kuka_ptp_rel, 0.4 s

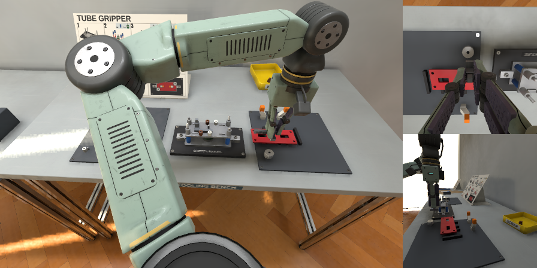R joints -34 112 74 112 63 96 99, 591 -192 960, 0 1 -100, 4 100 1, 11. Torso joints 591. Base. Camera 236 1 1320, 68 1 -73, 1 -100 0

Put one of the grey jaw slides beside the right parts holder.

PTP_REL {A1 13.00, A2 -3.23, A3 5.75, A4 -1.12, A5 5.28, A6 -3.08, A7 -9.63}
GRIP(7.2)
